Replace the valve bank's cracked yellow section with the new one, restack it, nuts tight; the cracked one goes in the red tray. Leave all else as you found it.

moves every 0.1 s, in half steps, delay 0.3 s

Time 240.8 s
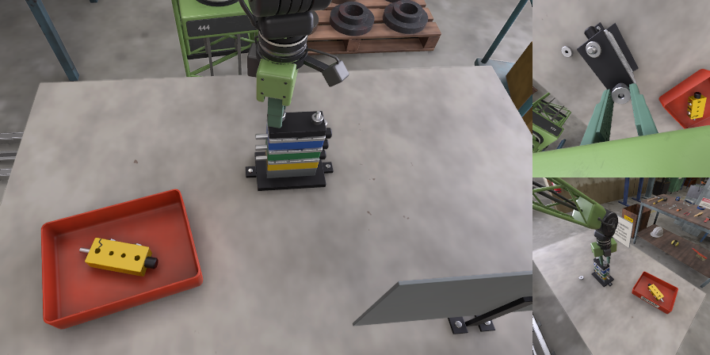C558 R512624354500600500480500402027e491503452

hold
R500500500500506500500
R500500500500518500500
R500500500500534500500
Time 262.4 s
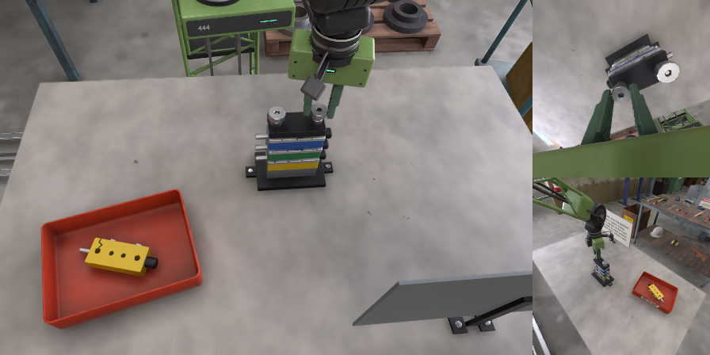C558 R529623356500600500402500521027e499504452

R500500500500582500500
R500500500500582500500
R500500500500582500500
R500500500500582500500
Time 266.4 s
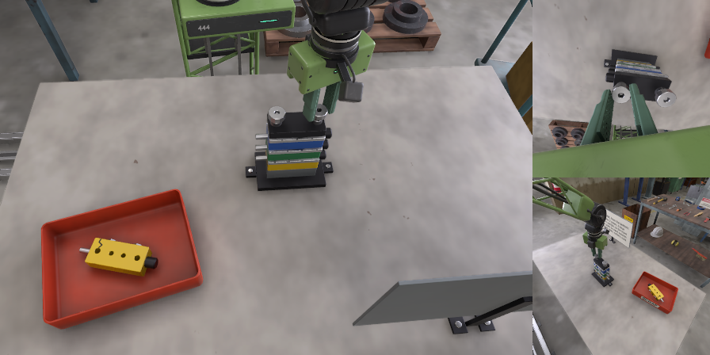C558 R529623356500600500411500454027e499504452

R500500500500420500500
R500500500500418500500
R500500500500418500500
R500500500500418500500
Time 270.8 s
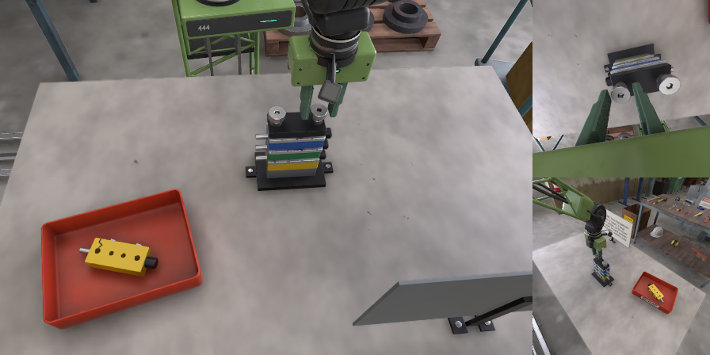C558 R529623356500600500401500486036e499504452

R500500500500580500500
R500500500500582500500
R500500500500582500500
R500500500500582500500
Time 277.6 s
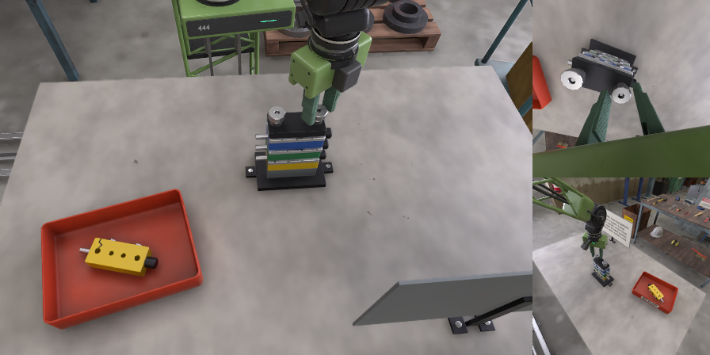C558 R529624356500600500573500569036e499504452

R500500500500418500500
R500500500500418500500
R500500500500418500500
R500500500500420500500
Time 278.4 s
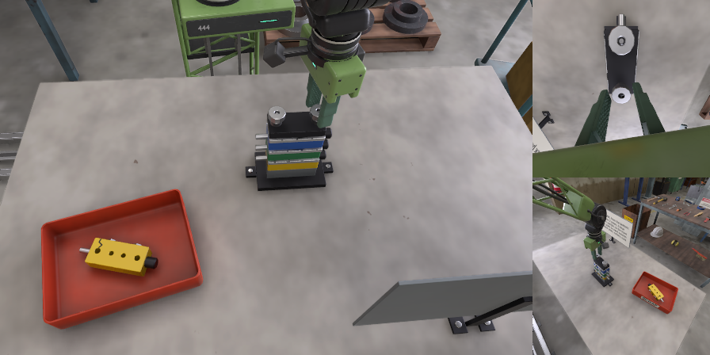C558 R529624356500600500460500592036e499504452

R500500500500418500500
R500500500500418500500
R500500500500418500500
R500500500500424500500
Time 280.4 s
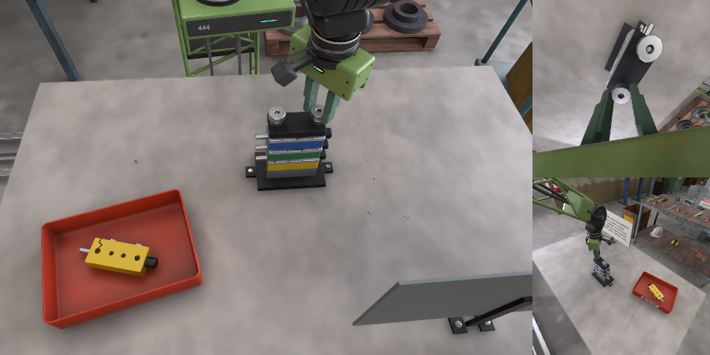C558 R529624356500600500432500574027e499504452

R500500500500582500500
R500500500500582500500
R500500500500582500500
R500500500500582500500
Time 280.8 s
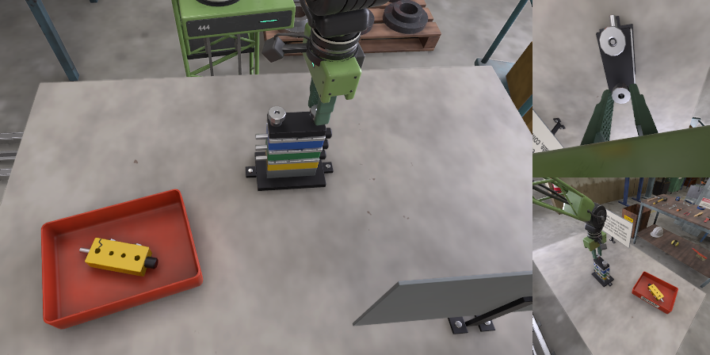C558 R529624356500600500487500599027e499504452

R500500500500582500500
R500500500500584500500
R500500500500584500500
R500500500500582500500
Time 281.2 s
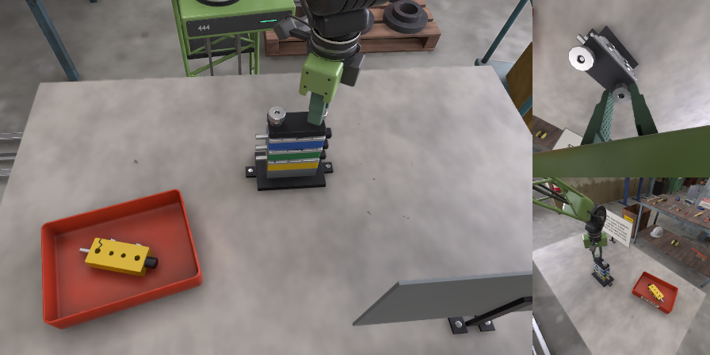C558 R529624356500600500547500588027e499504452

R500500500500582500500
R500500500500582500500
R500500500500582500500
R500500500500582500500
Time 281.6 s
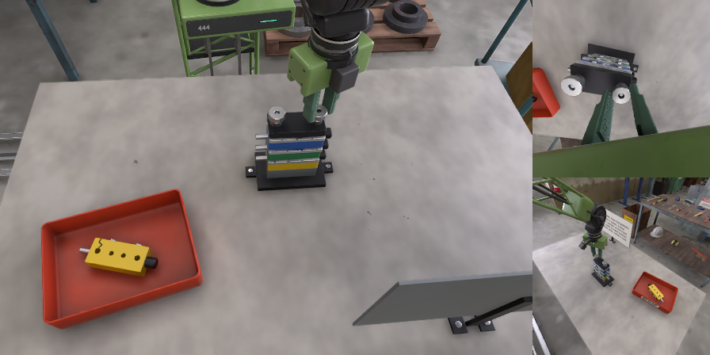C558 R529624356500600500589500545027e499504452

R500500500500582500500
R500500500500582500500
R500500500500584500500
R500500500500584500500
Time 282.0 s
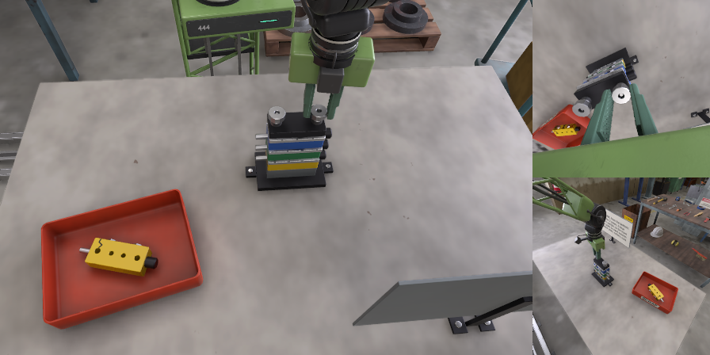C558 R529624356500600500599500486027e499504452

R500500500500584500500
R500500500500584500500
R500500500500582500500
R500500500500584500500
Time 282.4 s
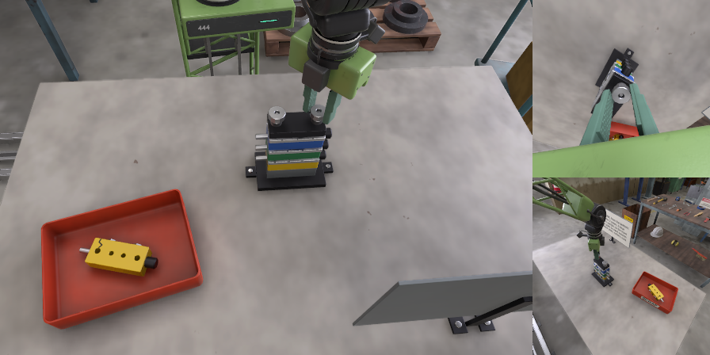C558 R529624356500600500573500431028e499504452

R500500500500584500500
R500500500500584500500
R500500500500584500500
R500500500500584500500
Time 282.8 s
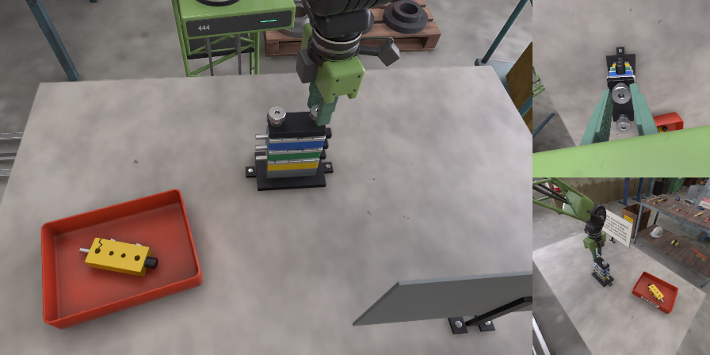C558 R529624356500600500520500402028e499504452

R500500500500582500500
R500500500500582500500
R500500500500584500500
R500500500500578500500
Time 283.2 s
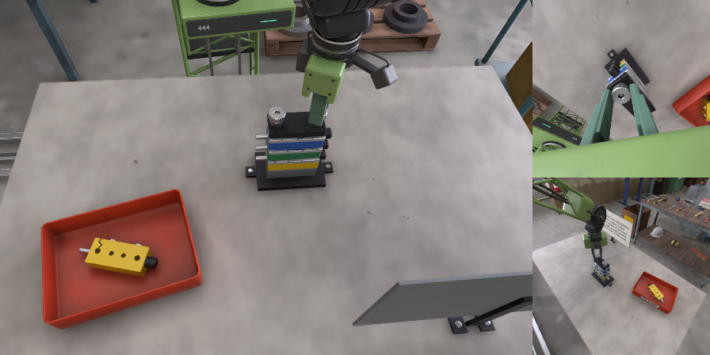C558 R529624356500600500459500409028e499504452

R500500500500550500500
hold
hold
hold
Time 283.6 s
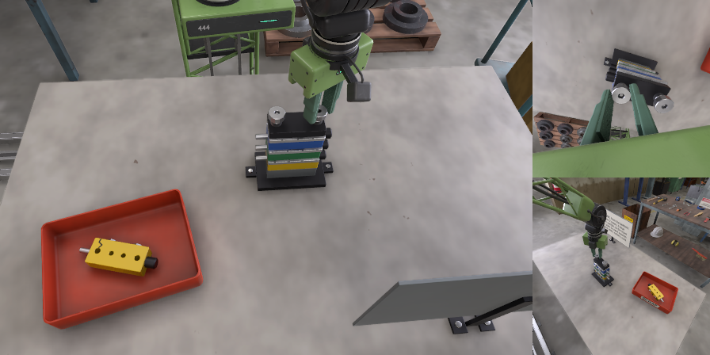C558 R529624356500600500415500447028e499504452

R499500502500490500510
R499500502500474500508
R500500500500450500500
R501500498500430500500
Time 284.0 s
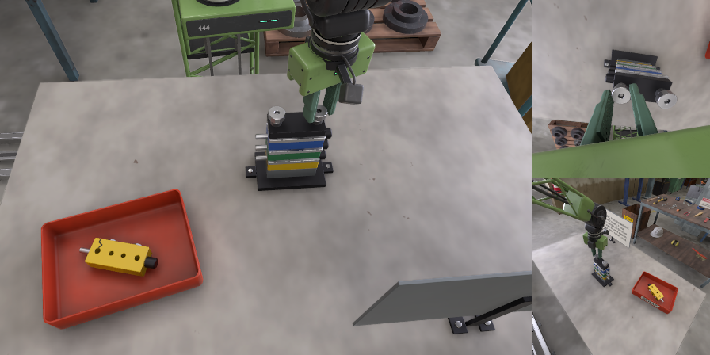C558 R529624356500600500411500454027e499504452

R500500500500422500500
R500500500500420500500
R500500500500418500500
R500500500500418500500
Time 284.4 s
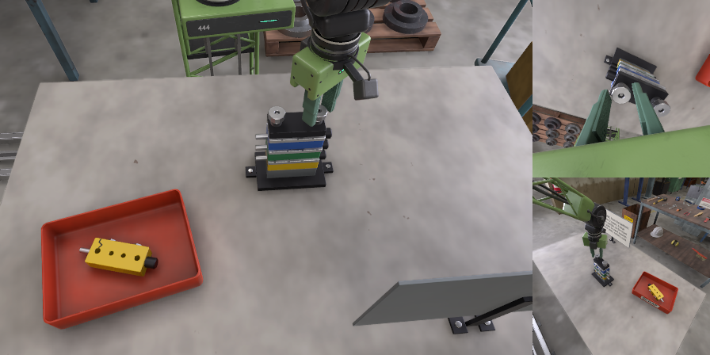C558 R529624356500600500432500426036e499504452

R500500500500420500500
R500500500500420500500
R500500500500418500500
R500500500500418500500
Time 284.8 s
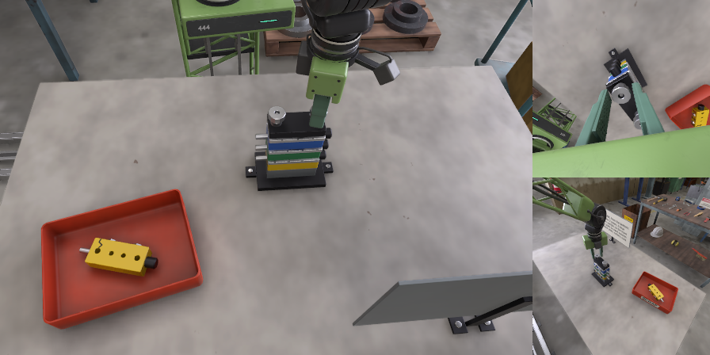C558 R529624356500600500486500401036e499504452

R500500500500418500500
R500500500500418500500
R500498500500420500500
R500500500500420500500
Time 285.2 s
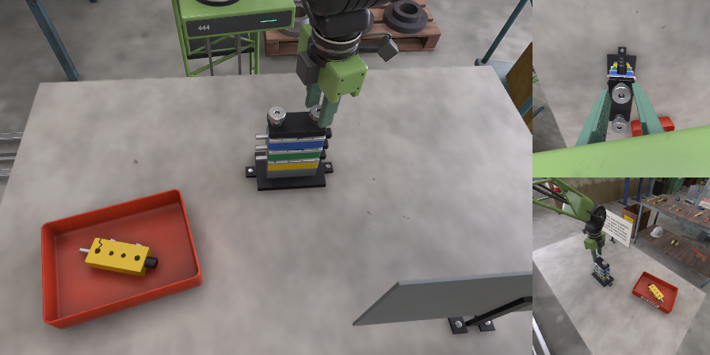C558 R529624356500600500546500411036e499504452

R500500500500418500500
R500500500500418500500
R500500500500418500500
R500500500500418500500
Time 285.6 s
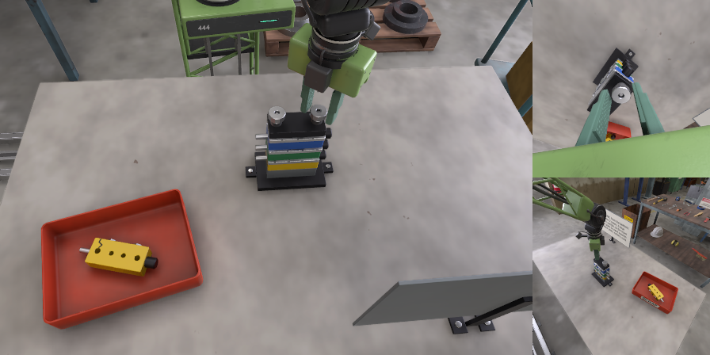C558 R529624356500600500588500453036e499504452

R500500500500420500500
R500500500500420500500
R500500500500418500500
R500500500500418500500
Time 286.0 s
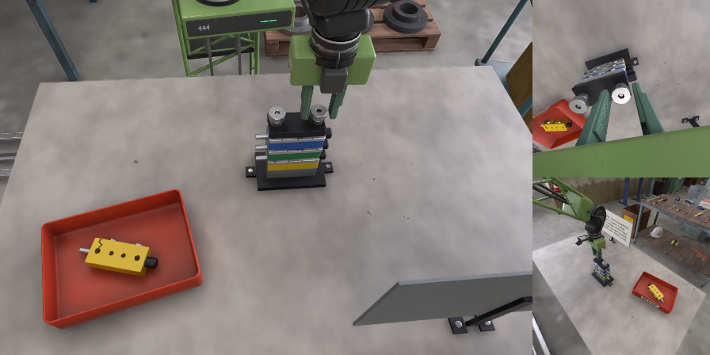C558 R529624356500600500599500513036e499504452

R500500500500420500500
R500500500500420500500
R500500500500418500500
R500500500500418500500
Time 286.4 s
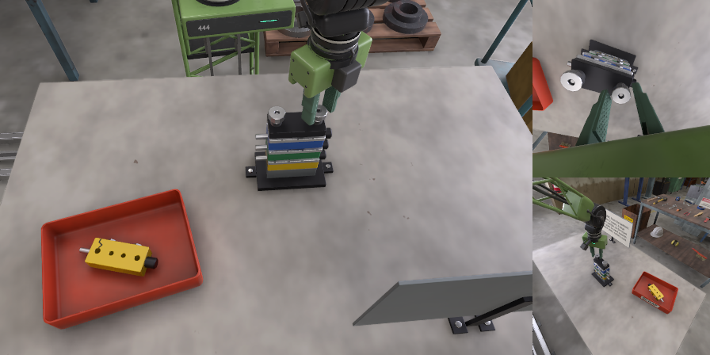C558 R529624356500600500574500567036e499504452

R500500500500418500500
R500500500500418500500
R500500500500420500500
R500500500500420500500
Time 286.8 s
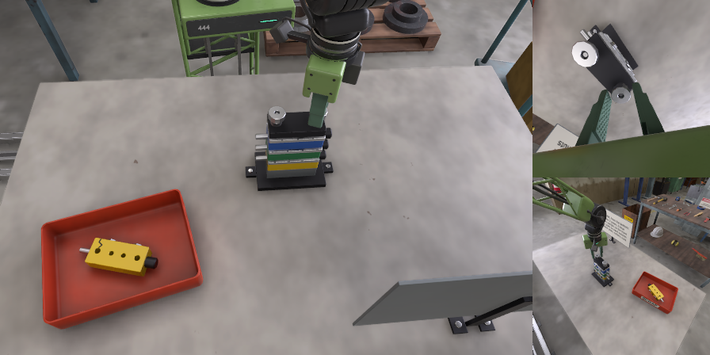C558 R529624356500600500523500597036e499504452

R500500500500418500500
R500500500500418500500
R500500500500418500500
R500500500500418500500
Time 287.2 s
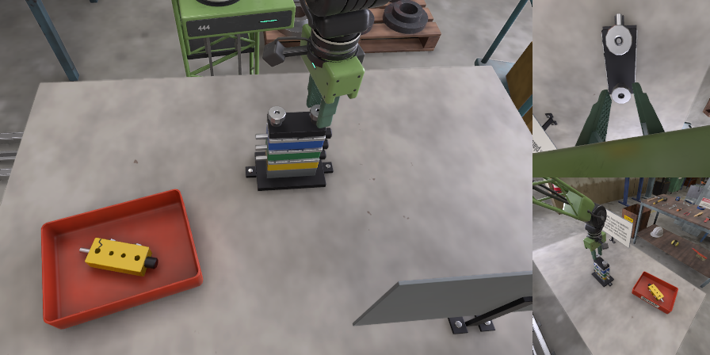C558 R529624356500600500463500593036e499504452

R500500500500420500500
R500500500500420500500
R500500500498418499500
R500500500498424499500
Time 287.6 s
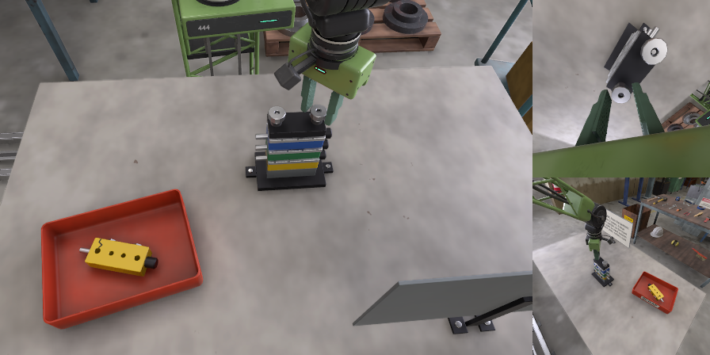C558 R529624356500600500416500554036e499504452

R500500500500452500500
hold
hold
hold
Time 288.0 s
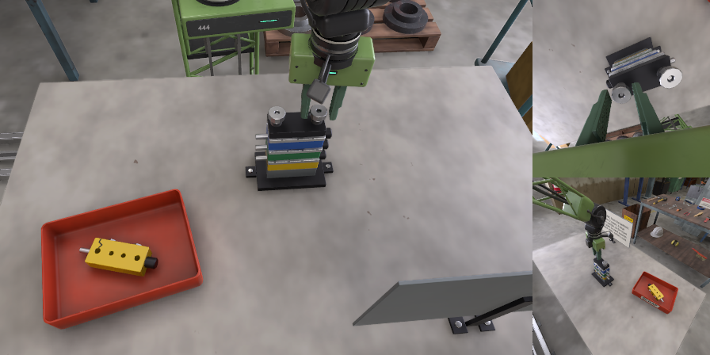C558 R529624356500600500400500498036e499504452

R498500499500512500486
R498500499500528500500
R500500500500550500500
R500500500500570500500
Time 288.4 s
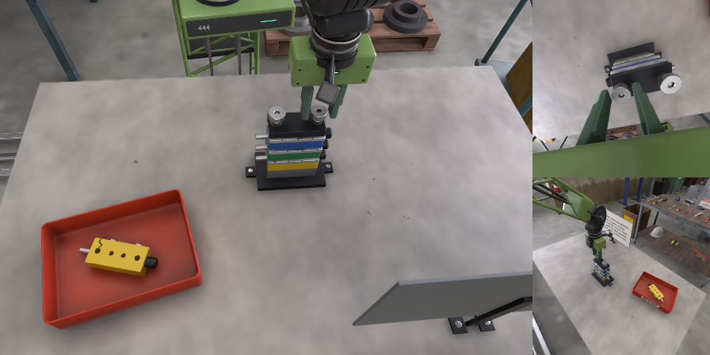C558 R529624356500600500400500491036e499504452

R500500500500580500500
R500500500500582500500
R500500500500584500500
R500500500500580500500
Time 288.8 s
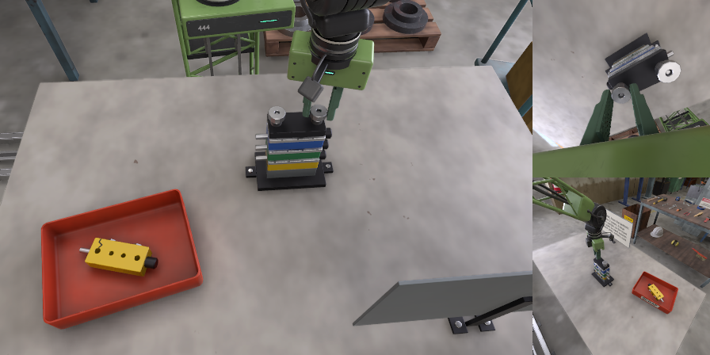C558 R529624356500600500403500525028e499504452

R500500500500562500500
R500500500500542500500
R500500500500532500500
R500500500500528500500
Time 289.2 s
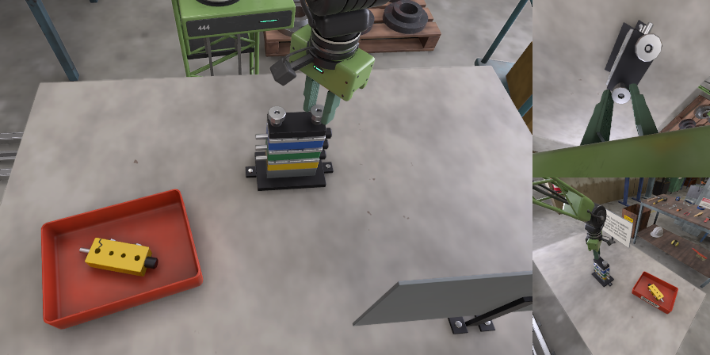C558 R529624356500600500434500575028e499504452

R500500500500528500500
R500500500500530500500
R500500500500550500500
R500500500500568500500
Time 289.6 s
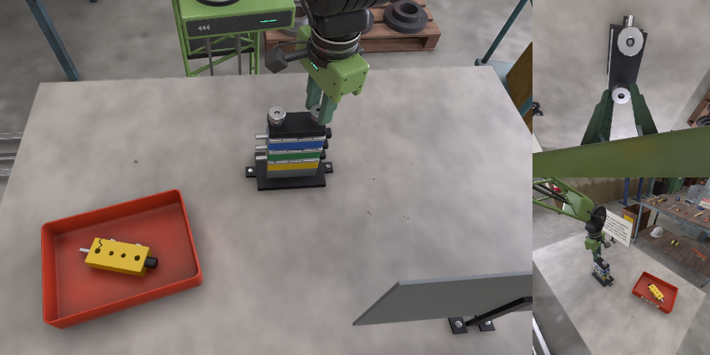C558 R529624356500600500456500590027e499504452

R500500500500560500500
R500500500500542500500
R500500500500530500500
R500500500500528500500
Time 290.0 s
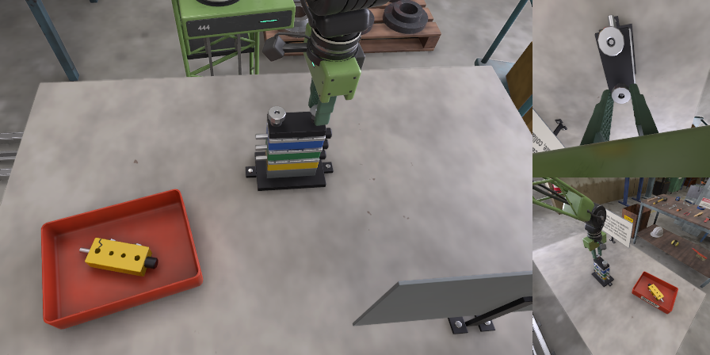C558 R529624356500600500489500599028e499504452

R500500500500528500500
R500500500500532500500
R500500500500552500500
R500500500500570500500
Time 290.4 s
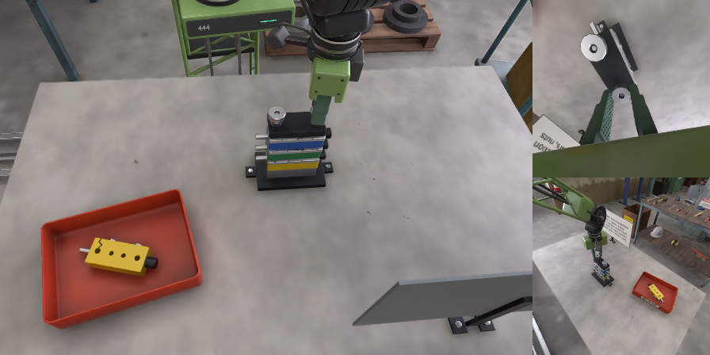C558 R529624356500600500515500599027e499504452

R500500500500560500500
R500500500500540500500
R500500500500530500500
R500500500500528500500
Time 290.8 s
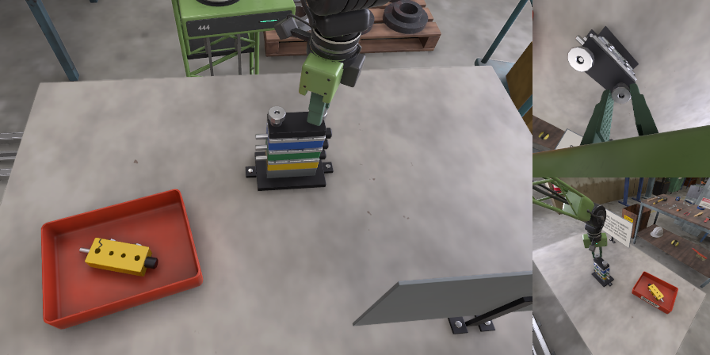C558 R529624356500600500548500588028e499504452

R500500500500528500500
R500500500500534500500
R500500500500554500500
R500500500500572500500
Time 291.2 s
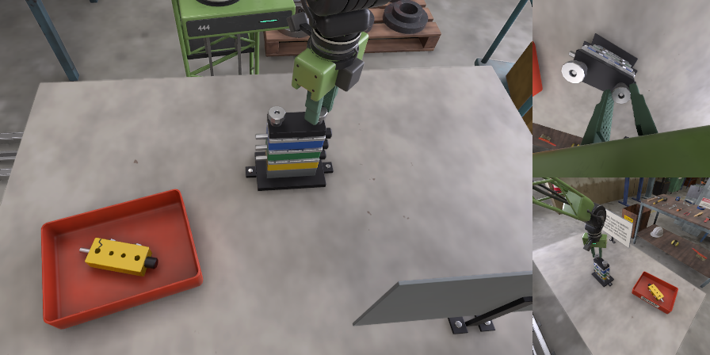C558 R529624356500600500568500573027e499504452

R500500500500580500500
R500500500500582500500
R500500500500584500500
R500502500500582500500
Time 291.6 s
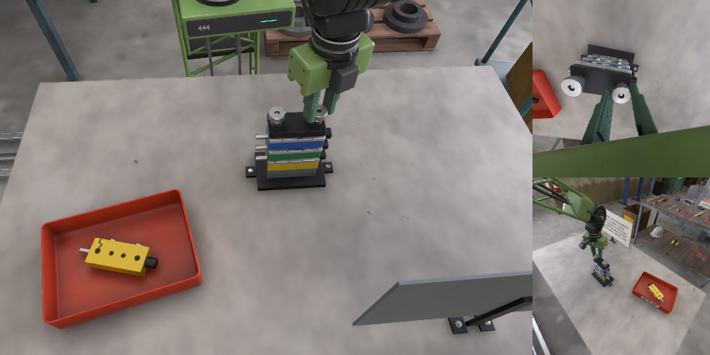C558 R529624356500600500590500543027e499504452

R500500500500562500500
R500500500500540500500
R500500500500532500500
R499500502500530500500
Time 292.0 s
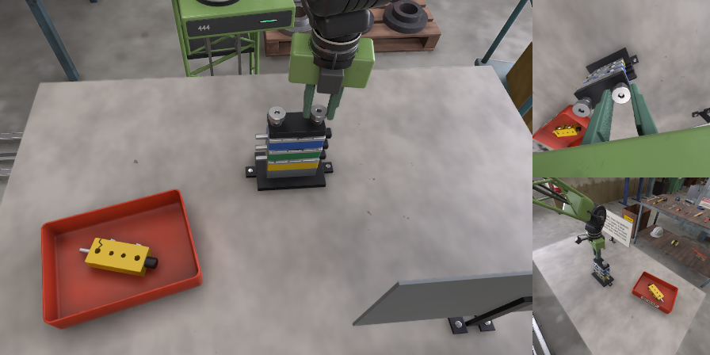C558 R529624356500600500599500485027e499504452

R500500500500530500500
R500500500500532500500
R500500500500550500500
R500500500500572500500
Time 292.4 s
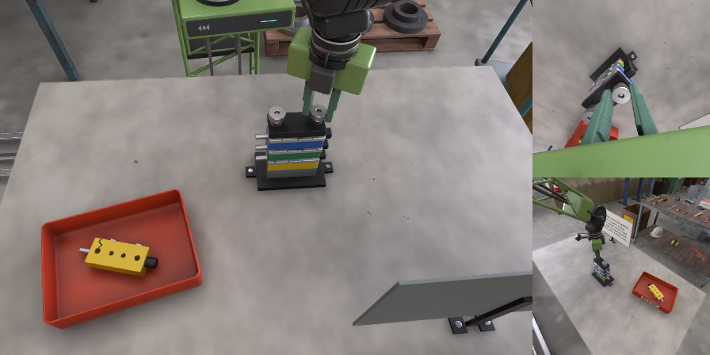C558 R529624356500600500592500461028e499504452

R500500500500580500500
R500500500500580500500
R500500500500562500500
R500500500500540500500
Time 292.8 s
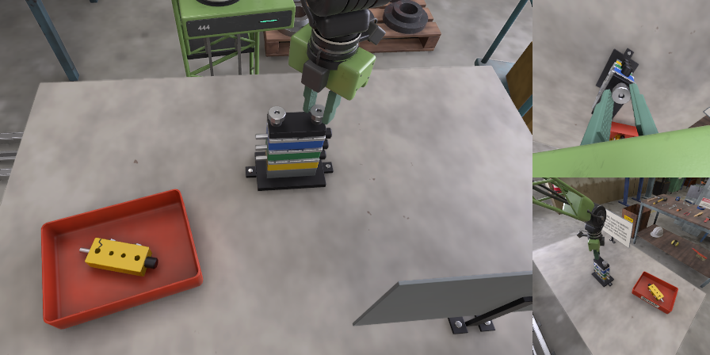C558 R529624356500600500572500430028e499504452

R500500500500530500500
R500500500500530500500
R500500500500530500500
R500500500500530500500
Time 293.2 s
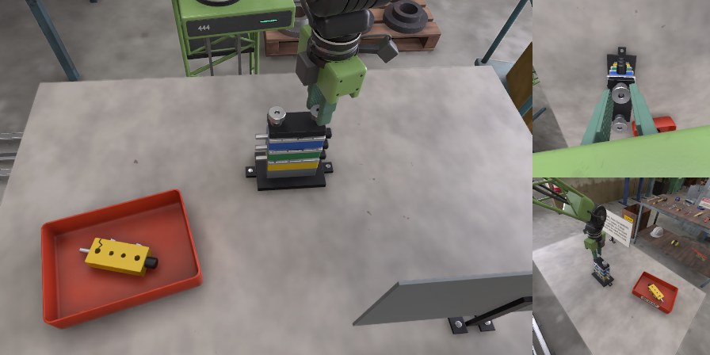C558 R529624356500600500535500406027e499504452

R500500500500530500500
R500500500500530500500
R500500500500528500500
R500500500500528500500
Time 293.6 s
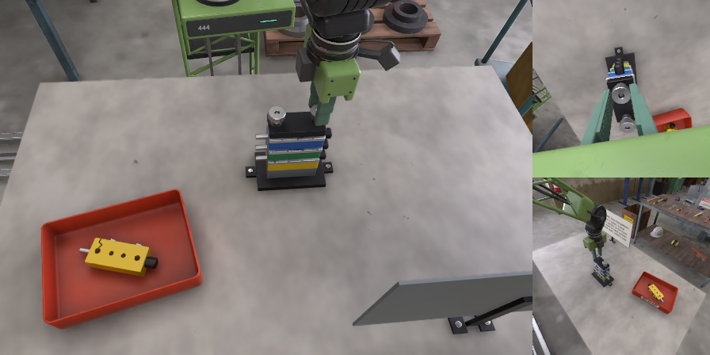C558 R529624356500600500515500401028e499504452

R500500500500528500500
R500500500500532500500
R500500500500550500500
R500500500500572500500
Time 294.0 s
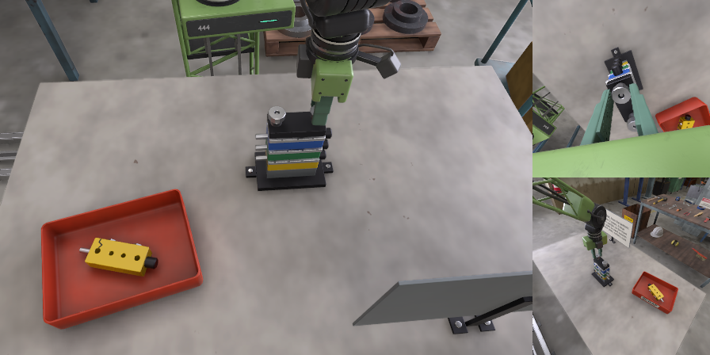C558 R529624356500600500494500400027e499504452

R500500500500582500500
R500502500500580500500
R500500500500560500500
R500500500500540500500
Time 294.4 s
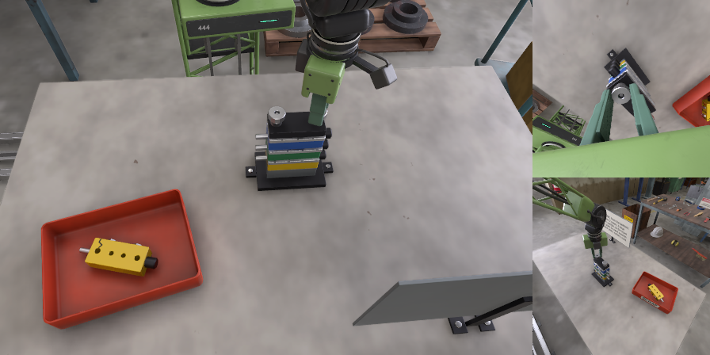C558 R529624356500600500459500409028e499504452

R500500500500532500500
R500500500500530500500
R500500500500530500500
R500500500500528500500
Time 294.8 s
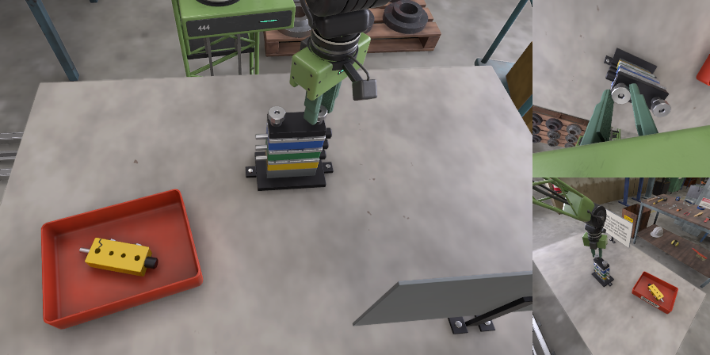C558 R529624356500600500424500435028e499504452

R500500500500518500500
hold
hold
R500500500500488500510
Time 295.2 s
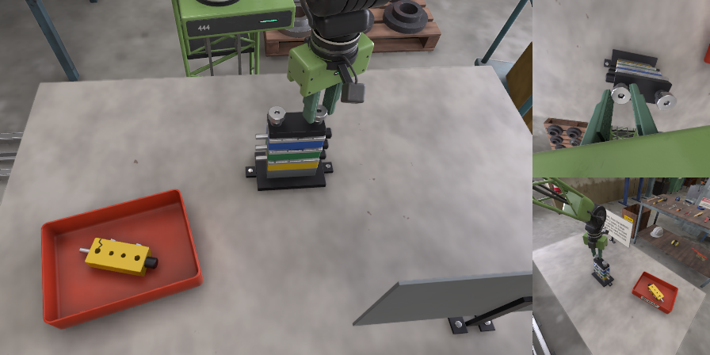C558 R529624356500600500412500452027e499504452

R500500500500474500509
R500500500500454500500
R500500500500436500500
R500500500500428500500
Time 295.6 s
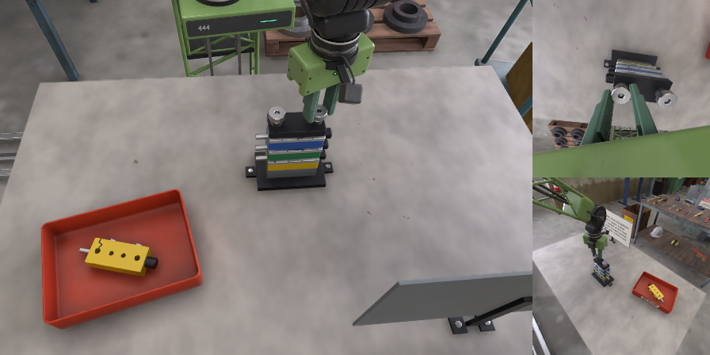C558 R529624356500600500412500452030e499504452

R500500500500426500500
R500500500500426500500
R500500500500432500500
R500500500500458500500
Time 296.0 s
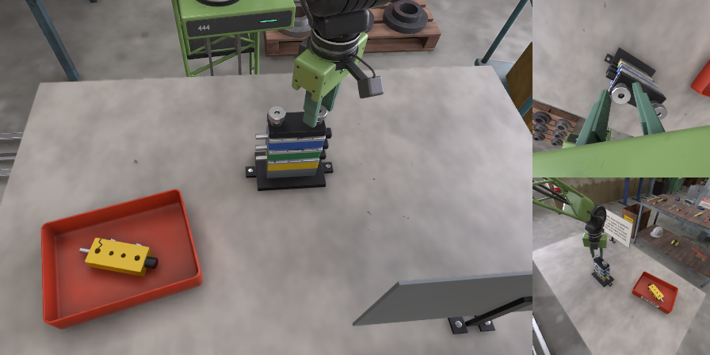C558 R529624356500600500440500420036e499504452

hold
hold
hold
R500500500500500500464
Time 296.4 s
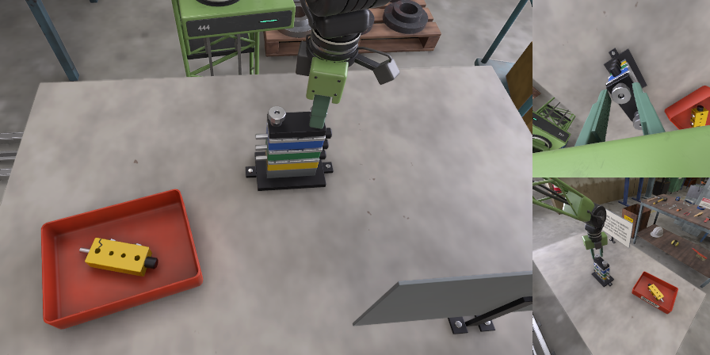C558 R529624356500600500482500402036e499504452

hold
hold
hold
hold
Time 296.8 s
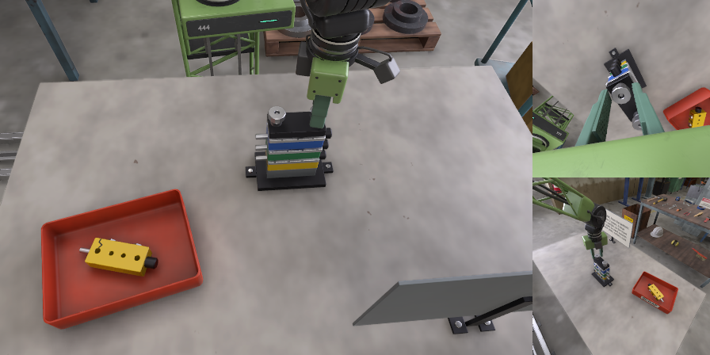C558 R529624356500600500483500401031e499504452

hold
hold
hold
R500500500500506500500
